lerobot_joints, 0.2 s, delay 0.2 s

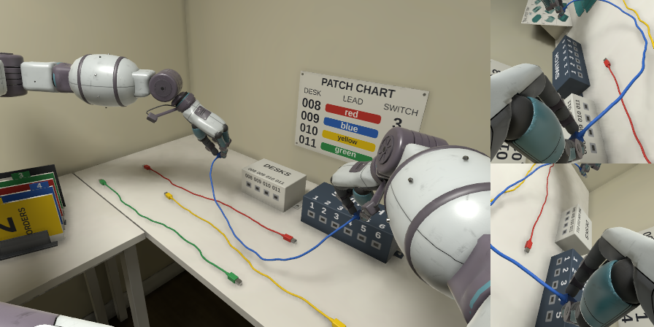R joints 91 39 -82 92 92 -45 -54, 782 -27 190, 42 7 -90, -6 100 5, 1, tips 20 42 153, 25 72 154, 9 56 79. L joints 59 81 -50 114 82 -41 -37, 644 409 195, 38 17 -91, -50 86 -4, 3, tips 22 -41 153, 24 -71 155, 8 -56 78. Torso joints 529. Base. Camera 246 -437 611, 45 78 -44, 87 -50 1
{"right_j1.pos": 91.4, "right_j2.pos": 39.1, "right_j3.pos": -81.6, "right_j4.pos": 92.4, "right_j5.pos": 92.2, "right_j6.pos": -45.1, "right_j7.pos": -54.3, "right_grip.pos": 1, "right_thumb_x.pos": 19.9, "right_thumb_y.pos": 42.5, "right_thumb_z.pos": 152.9, "right_index_x.pos": 25.0, "right_index_y.pos": 71.6, "right_index_z.pos": 154.4, "right_middle_x.pos": 8.7, "right_middle_y.pos": 55.6, "right_middle_z.pos": 79.0, "left_j1.pos": 58.6, "left_j2.pos": 80.6, "left_j3.pos": -50.2, "left_j4.pos": 114.1, "left_j5.pos": 82.0, "left_j6.pos": -41.1, "left_j7.pos": -36.9, "left_grip.pos": 2, "left_thumb_x.pos": 21.8, "left_thumb_y.pos": -40.6, "left_thumb_z.pos": 152.8, "left_index_x.pos": 24.1, "left_index_y.pos": -71.4, "left_index_z.pos": 155.2, "left_middle_x.pos": 8.5, "left_middle_y.pos": -56.2, "left_middle_z.pos": 78.3, "t1.pos": 529.3, "forward.pos": 0.0, "left.pos": 0.0, "turn_left.pos": 0.0}

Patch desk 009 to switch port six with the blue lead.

{"right_j1.pos": 87.1, "right_j2.pos": 33.4, "right_j3.pos": -77.0, "right_j4.pos": 77.0, "right_j5.pos": 106.8, "right_j6.pos": -54.3, "right_j7.pos": -83.7, "right_grip.pos": 0, "right_thumb_x.pos": 23.1, "right_thumb_y.pos": 58.0, "right_thumb_z.pos": 148.0, "right_index_x.pos": 27.1, "right_index_y.pos": 56.7, "right_index_z.pos": 148.8, "right_middle_x.pos": 8.7, "right_middle_y.pos": 55.6, "right_middle_z.pos": 79.2, "left_j1.pos": 60.9, "left_j2.pos": 70.0, "left_j3.pos": -52.7, "left_j4.pos": 103.7, "left_j5.pos": 91.9, "left_j6.pos": -44.4, "left_j7.pos": -58.6, "left_grip.pos": 0, "left_thumb_x.pos": 22.8, "left_thumb_y.pos": -52.7, "left_thumb_z.pos": 149.8, "left_index_x.pos": 26.1, "left_index_y.pos": -59.6, "left_index_z.pos": 151.3, "left_middle_x.pos": 8.5, "left_middle_y.pos": -56.2, "left_middle_z.pos": 78.2, "t1.pos": 529.4, "forward.pos": 0.0, "left.pos": -0.1, "turn_left.pos": 0.0}
